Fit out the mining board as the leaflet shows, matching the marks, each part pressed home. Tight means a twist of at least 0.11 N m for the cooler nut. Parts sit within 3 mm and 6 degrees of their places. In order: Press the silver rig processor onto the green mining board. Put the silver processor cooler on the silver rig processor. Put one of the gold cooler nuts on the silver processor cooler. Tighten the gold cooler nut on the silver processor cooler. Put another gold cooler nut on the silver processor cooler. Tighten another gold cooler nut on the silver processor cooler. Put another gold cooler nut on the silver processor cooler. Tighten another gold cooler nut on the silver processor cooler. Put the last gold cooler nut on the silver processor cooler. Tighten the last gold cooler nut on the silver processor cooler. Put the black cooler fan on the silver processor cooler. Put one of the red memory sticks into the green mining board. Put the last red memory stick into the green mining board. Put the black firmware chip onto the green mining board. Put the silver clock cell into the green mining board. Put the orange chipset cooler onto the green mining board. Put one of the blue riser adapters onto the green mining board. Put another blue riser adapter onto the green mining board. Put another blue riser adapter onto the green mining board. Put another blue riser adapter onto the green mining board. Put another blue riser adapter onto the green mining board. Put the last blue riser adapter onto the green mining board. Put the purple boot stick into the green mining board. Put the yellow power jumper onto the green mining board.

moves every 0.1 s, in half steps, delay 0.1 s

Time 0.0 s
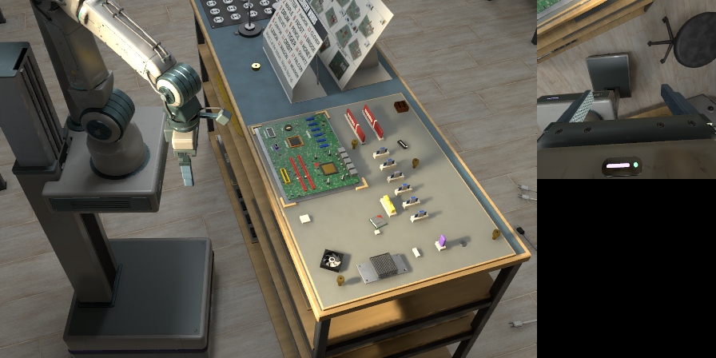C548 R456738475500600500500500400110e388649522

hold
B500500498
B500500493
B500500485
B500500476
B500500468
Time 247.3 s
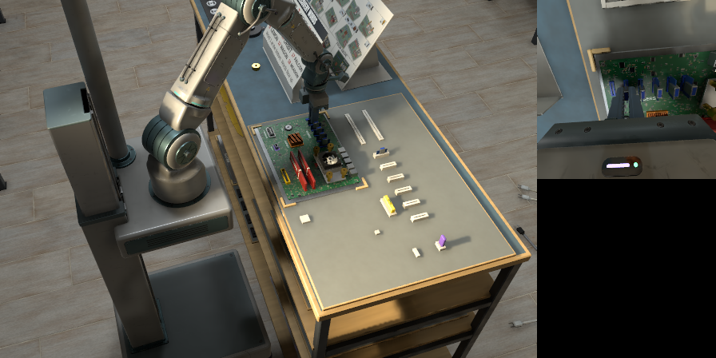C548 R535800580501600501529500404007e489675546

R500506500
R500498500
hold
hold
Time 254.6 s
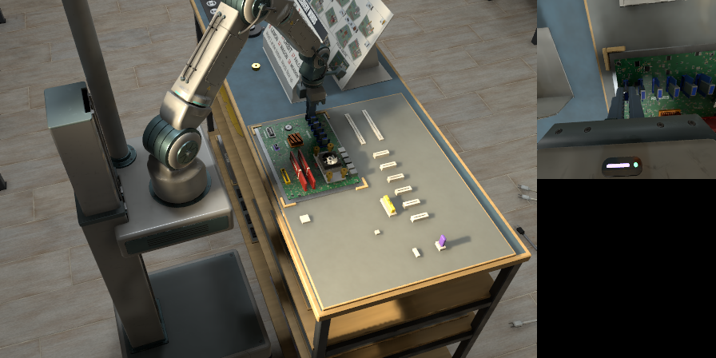C548 R533800586501600500529500404007e488676549

hold
R501522499
R501514499
R501506499
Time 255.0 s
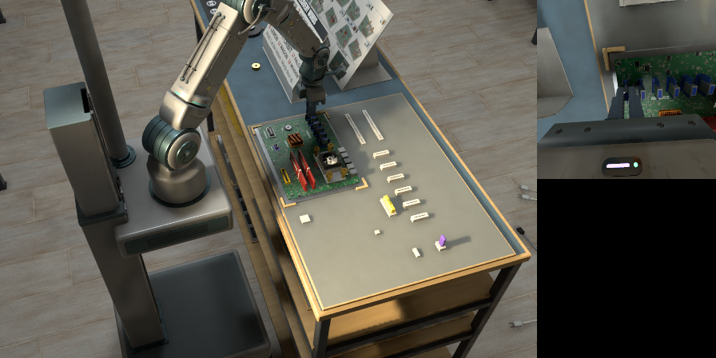C548 R533800586501600500529500404007e488676549

R501500499
R501498499
hold
hold
R501498499499500499510
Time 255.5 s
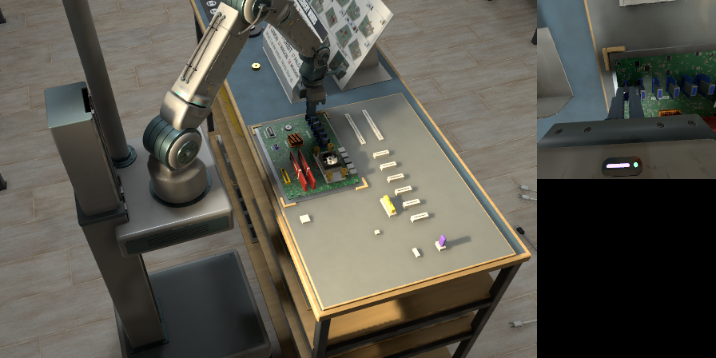C548 R533800586501600500529500404007e488676548

R501498499499500499509
hold
hold
R500490500
R500468500
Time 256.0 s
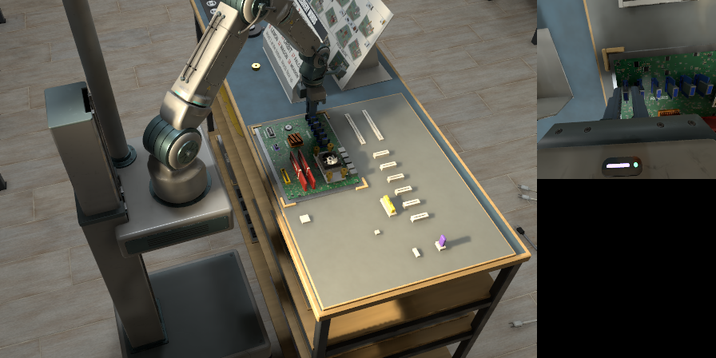C548 R533800586501600500529499404016e488676549

R511450485500494500500
R527442459501484499500
R548452426501476501500
R564472401501470501500
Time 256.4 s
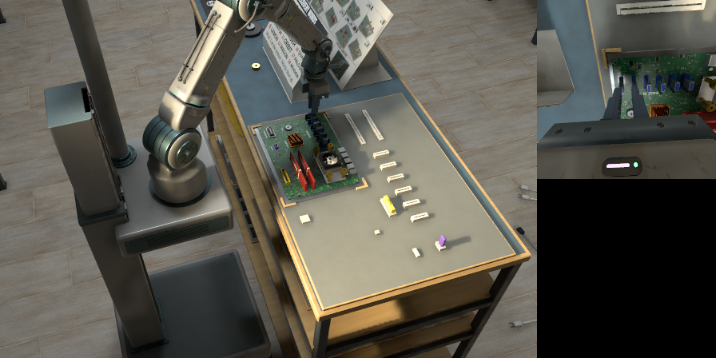C548 R536792583502600500534499406016e486671543

R573492390499464501500
R574500386500462500500
R574500386500458500500
R576500384500456500500
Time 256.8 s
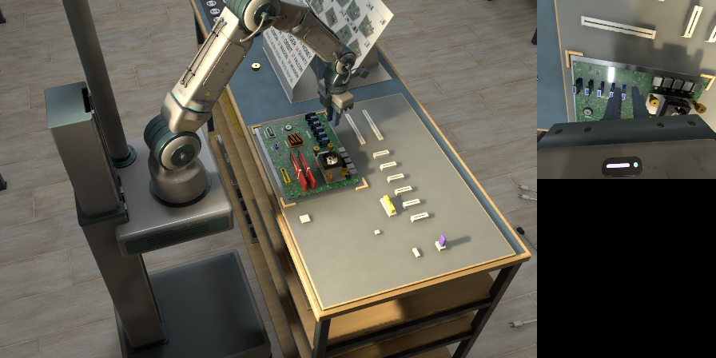C548 R550788561501600500555500417016e493669530

R577500386500454500500
R577500386500454500500
R574498386499452499500
R574500386499452499500
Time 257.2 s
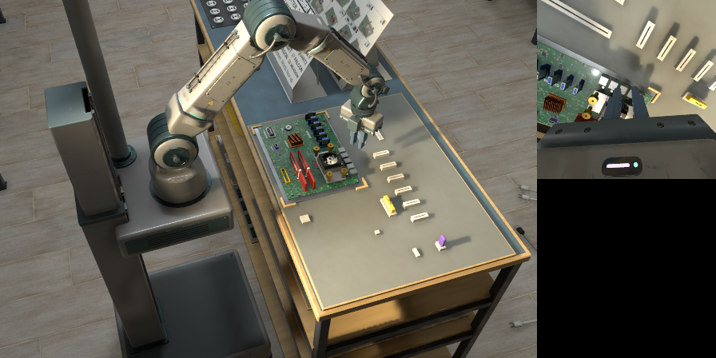C548 R568788534501600500581500442016e504673512

R576500387500452500500
R576500387500452500500
R574500386500454500500
R574500386499454499500
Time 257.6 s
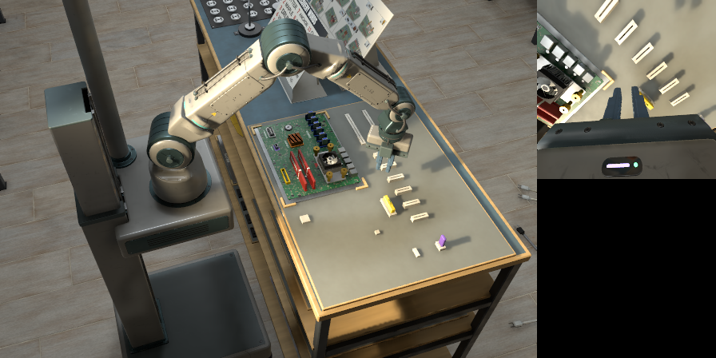C548 R582788514501600500595500468016e510678501

R574500386499456499500
R576500387500458500500
R574500389500462500500
R573502390500464500500
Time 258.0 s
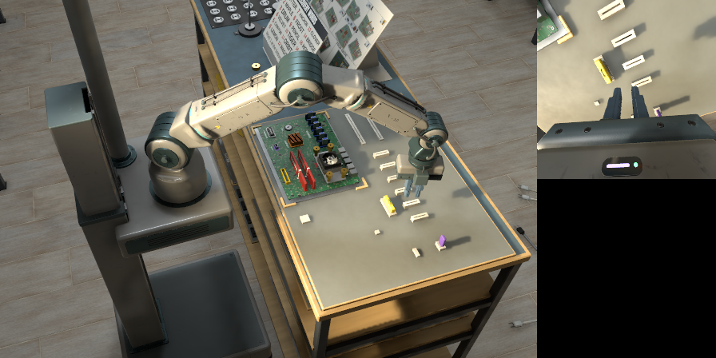C548 R597787490500600500600500499016e518689487

R565506402499470499500
R553514419499476499500
R539522445499484499500
R521528470500490500500
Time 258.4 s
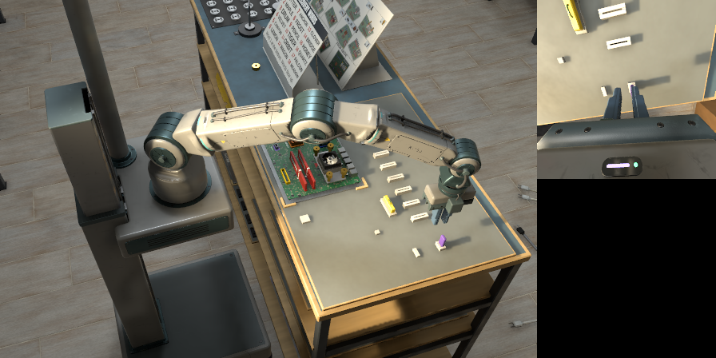C548 R610789470500600499598500521016e526706478

R509524489
R503512497500498497500
hold
hold
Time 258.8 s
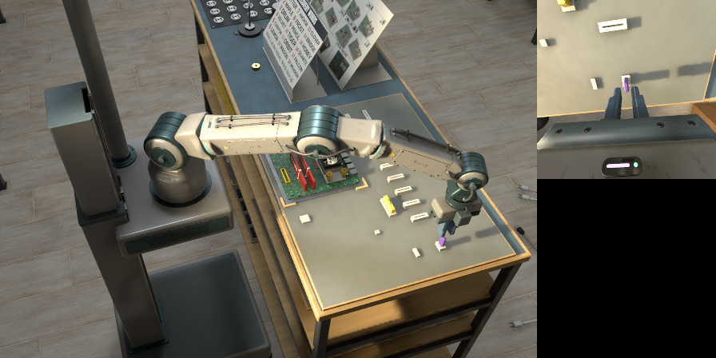C548 R613793466500600499597500526016e528714476

hold
R500514500499496501504
R500528497499494501500
R500536497500494500500
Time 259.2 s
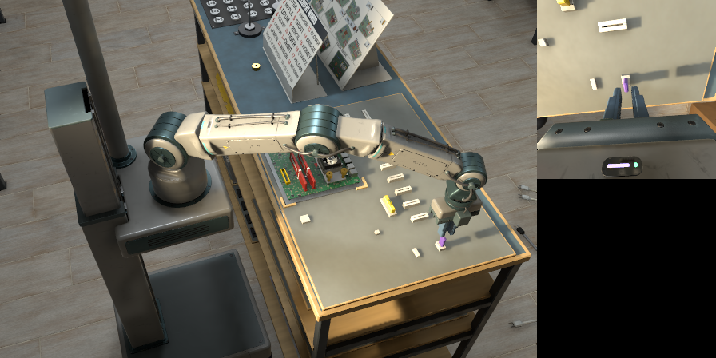C548 R613794466501600499596500527017e528714476

R501532499
R499524501
R499516501
R500508500
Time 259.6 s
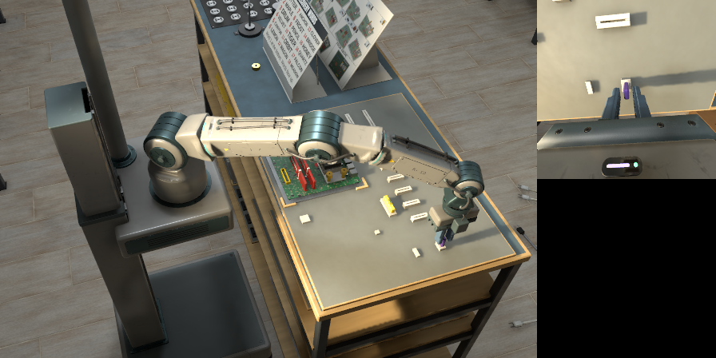C548 R613801466501600499596500529020e529717476

hold
R500500500
hold
hold
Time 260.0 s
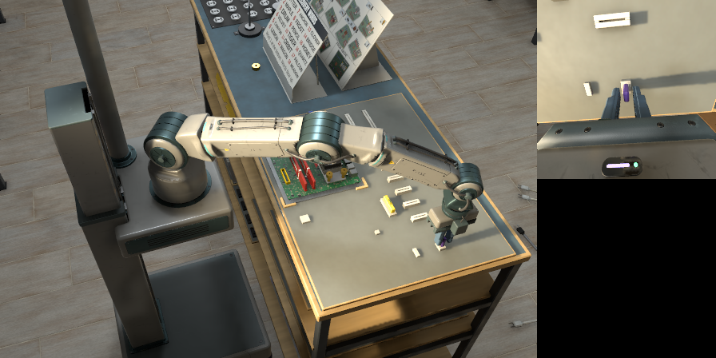C548 R613802466501600499596500529020e529717476

hold
R500500500500500500480
hold
hold
hold
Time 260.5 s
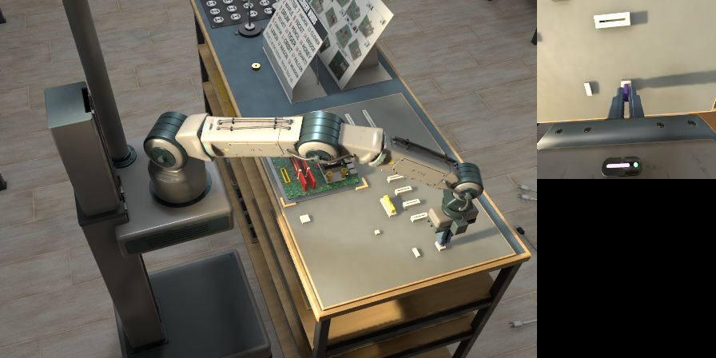C548 R613802466501600499596500529007e529717476

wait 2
R499478501
R496452504
R482426516
R460418534
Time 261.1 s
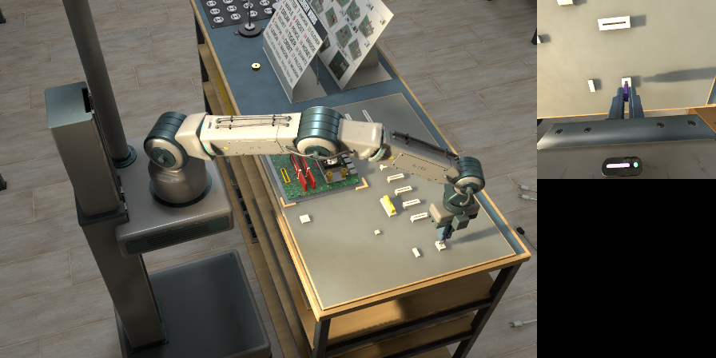C548 R612794467501600499596499529007e527711476

R432424557
R410444574
R397470586500498503500
R393488590e436406543
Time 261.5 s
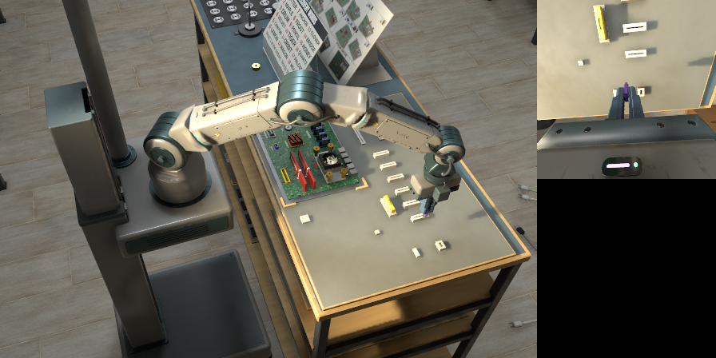C548 R598782478501600499596499529007e518692479

R391498592
R393500590
R391500589500498500500
R393500590
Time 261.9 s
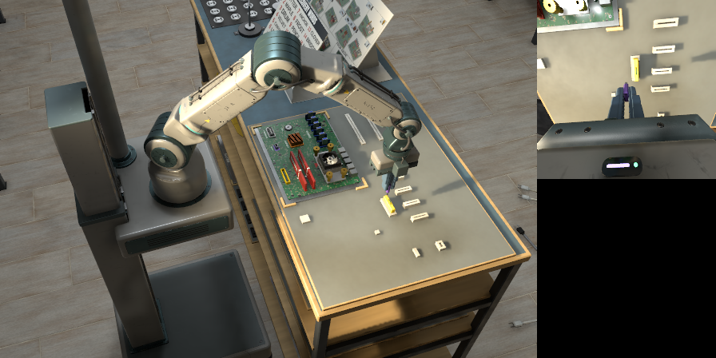C548 R576781497501600499595500530007e505674488

R393500590
R393500590
R394500589501498501500
R394500589
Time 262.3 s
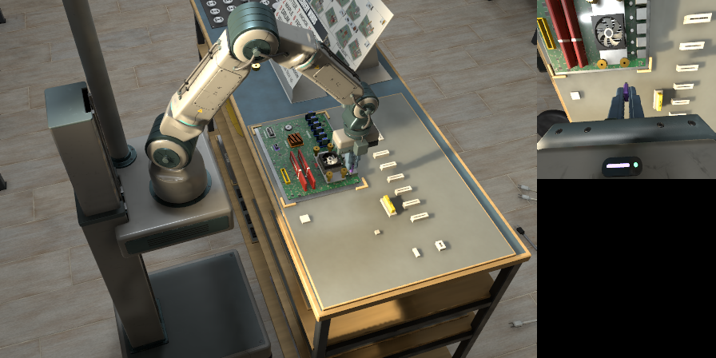C548 R551781518501600499595499531007e490662499

R394500589
R393500590
R393500590499498501500
R394502589
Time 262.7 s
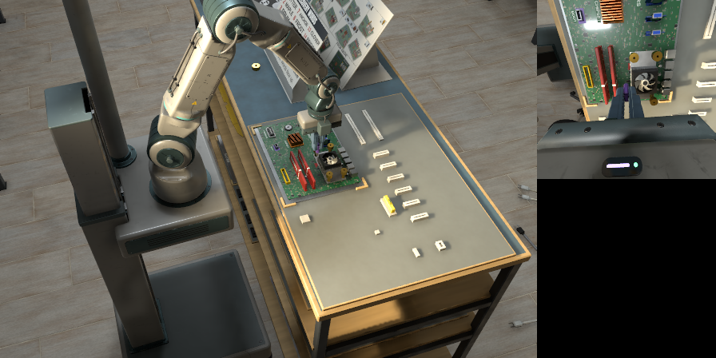C548 R532782534501600499595499531007e481658505

R397510586
R405520579
R425540563
R449554542501498501500
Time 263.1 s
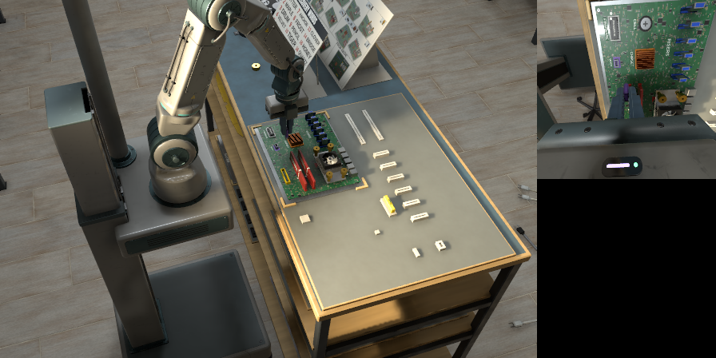C548 R510786552501600499595499532007e475656515

R475554520
R493540507
R500522500
R500508500
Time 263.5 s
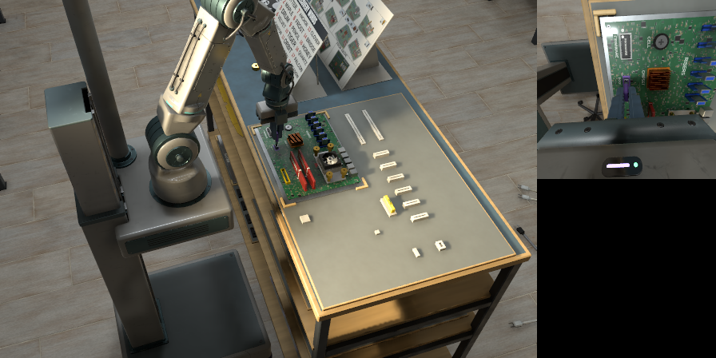C548 R506794555500600499594500533007e480659520

hold
hold
R501502499500506500500
R501504499500510500500
R500506500
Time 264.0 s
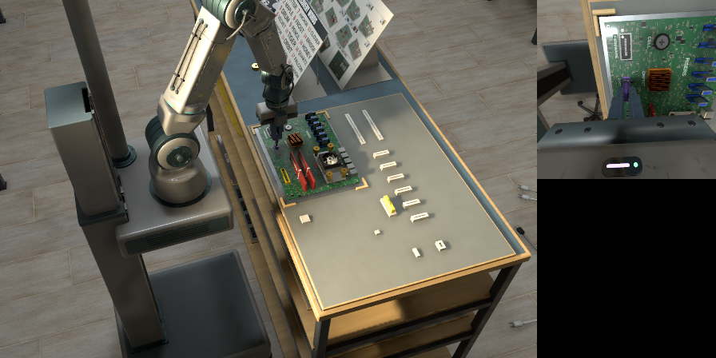C548 R506795555501600499595500532007e480659521

R500508500
R500510500
R500512500
R500516500
